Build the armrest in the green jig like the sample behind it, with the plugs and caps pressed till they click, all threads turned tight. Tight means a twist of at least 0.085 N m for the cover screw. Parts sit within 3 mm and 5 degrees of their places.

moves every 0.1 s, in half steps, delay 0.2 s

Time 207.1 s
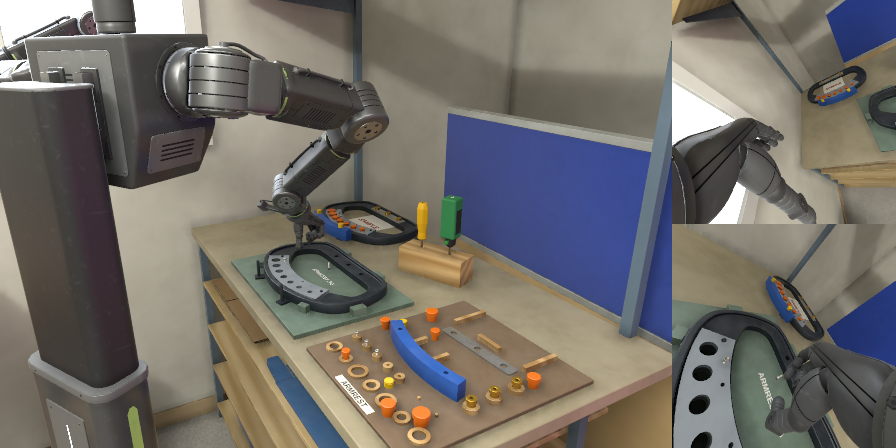C519 R481629568500600500537500593013t514520591i514556592m505537562r492534555l482532550e514536506 L371532606501600501446501416081t513510603i518411604m503410605r489410602l476412586e300520549

R529504523500448500500e517504477
R529504523500448500500t500503498i501495498m500500499l500500499e511500486
R527504523502448500500t500501500i500499500m500499500l500501500
R527506523504452494500t500502499i500497499
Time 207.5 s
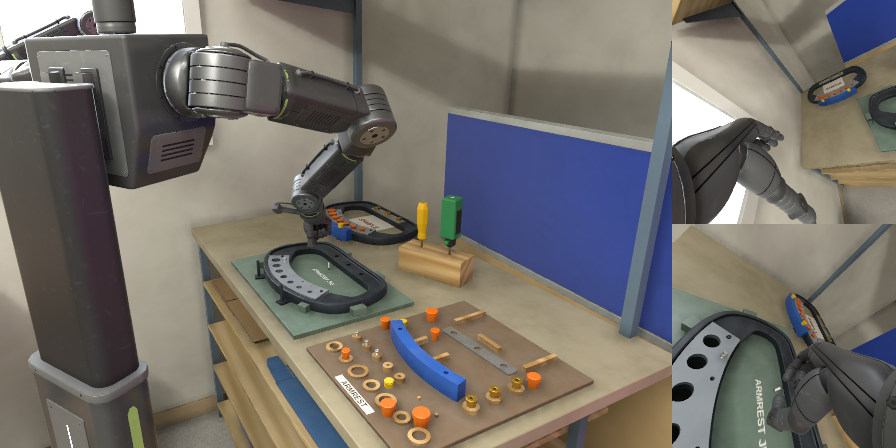C519 R486630572500600499509501600008t514524590i515553591m505537562r492534555l482532550e517537503 L371532606501600501446501416081t513510603i518411604m503410605r489410602l476412586e300520549

R525510521505456486500t500501501i499502501m500500501
R523518521507460476500i500502500
R521524519509464468500
R519530517511468462500
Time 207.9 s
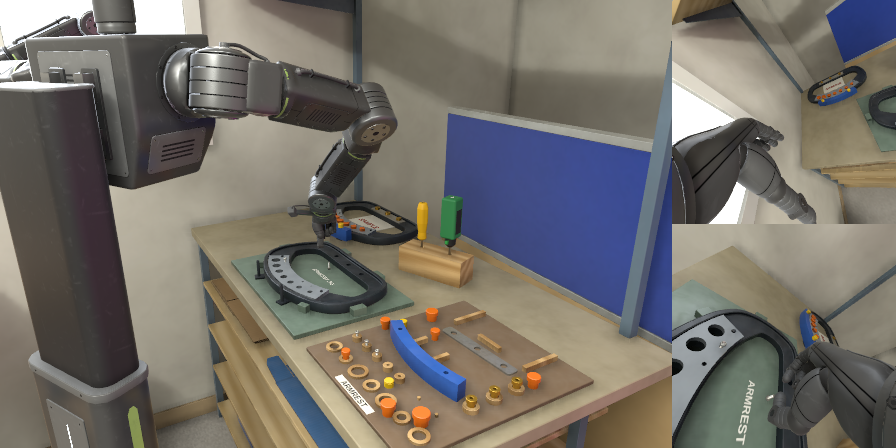C519 R490632576507600503486499599008t514525591i515554592m505536563r492534555l482533550e516536504 L371532606501600501446501416081t513510603i518411604m503410605r489410602l476412586e300520549

R517530517511468460500
R515534515511470460500
R514534513511468460500e480548497
R510538506511470460500e480554491
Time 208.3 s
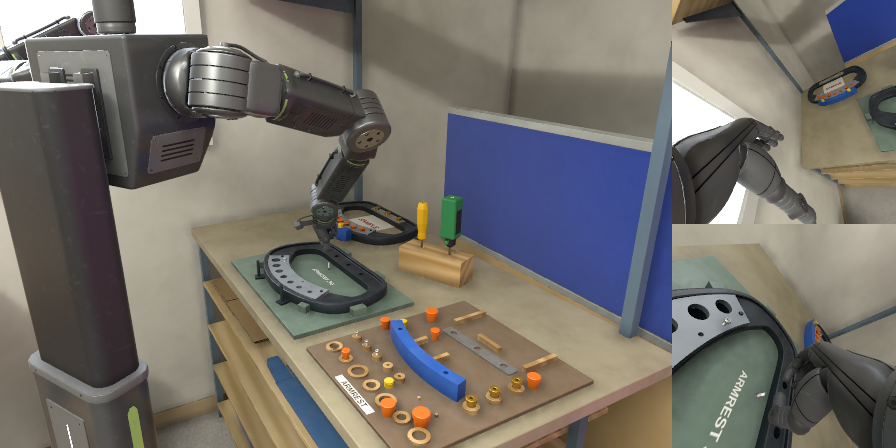C519 R493637579526596511468498595008t514525591i515555591m505537563r492534555l482533550e513540506 L371532606501600501446501416081t513510603i518411604m503410605r489410602l476412586e300520549

R506538502511472462500e480552489
R504528498509480472500e484538493
R502516498507488484500
hold
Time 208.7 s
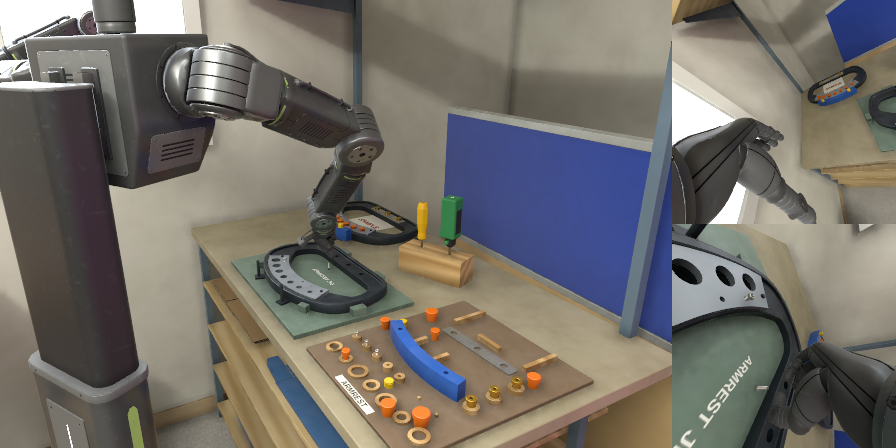C519 R494642580540589520456500590008t514525591i515555591m505537563r492534555l482533550e510548505 L371532606501600501446501416081t513510603i518411604m503410605r489410602l476412586e300520549

hold
hold
hold
R502512500
R504526502
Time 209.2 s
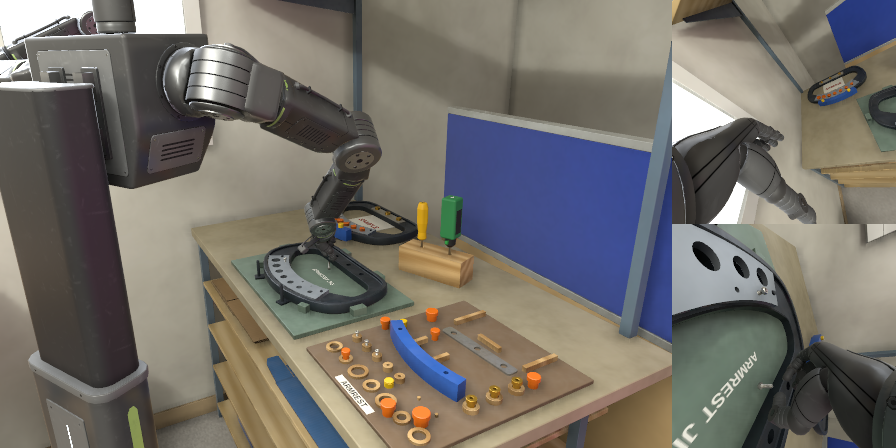C519 R495643581542588522454500589008t514525591i515555591m505537563r492534555l482533550e510549504 L371532606501600501446501416081t513510603i518411604m503410605r489410602l476412586e300520549

R502532502
R502532500
hold
hold
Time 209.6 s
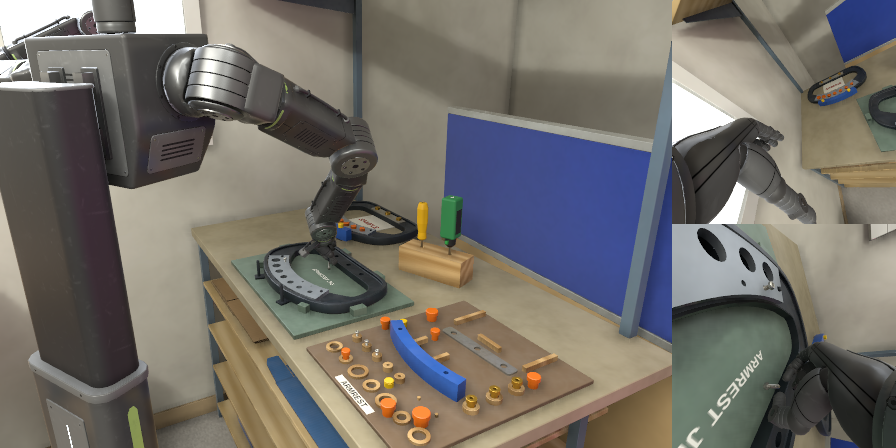C519 R495647581542588522454500589008t514525591i515555591m505537563r492534555l482533550e507553504 L371532606501600501446501416081t513510603i518411604m503410605r489410602l476412586e300520549

hold
hold
hold
Rt500505499i500495500
hold
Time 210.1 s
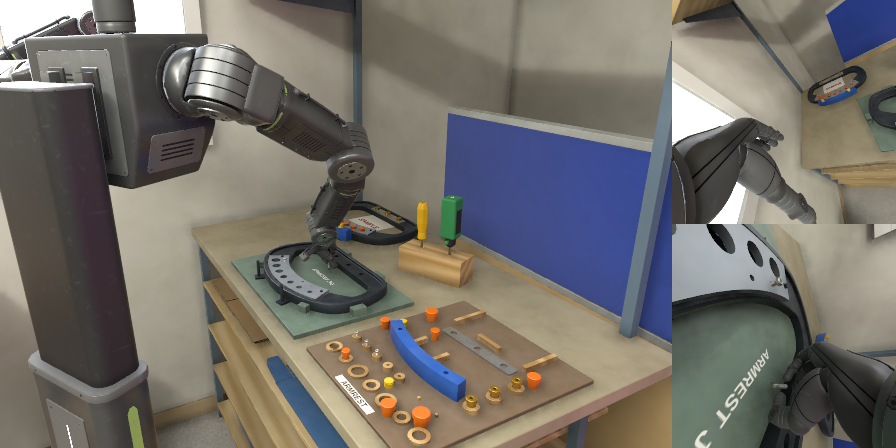C519 R495648581542588522454500589008t514525591i515555591m505537563r492534555l482533550e506554504 L371532606501600501446501416081t513510603i518411604m503410605r489410602l476412586e300520549

Rt500504500
Ri501495500
Ri500495500
Rt500502500
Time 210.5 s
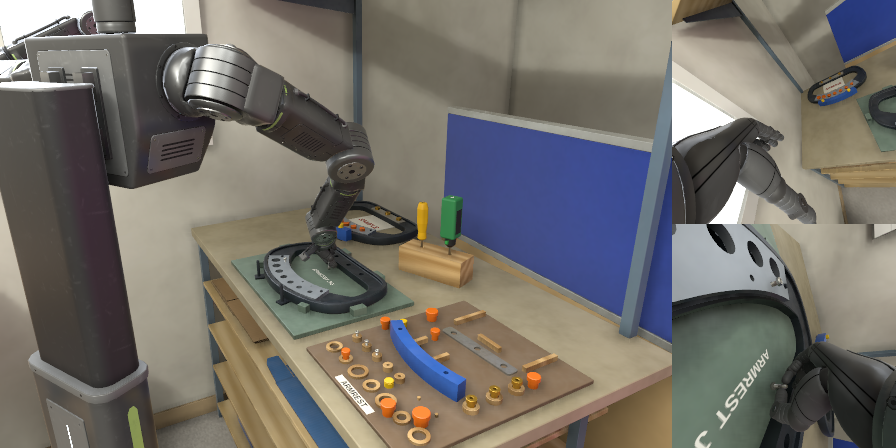C519 R495648581542588522454500589001t514529591i515550592m505536563r492534555l482533550e506554504 L371532606501600501446501416081t513510603i518411604m503410605r489410602l476412586e300520549

Rt500503500i500495500
Rt500504500
Rt500504500
Rt501501498i501498498m500500499
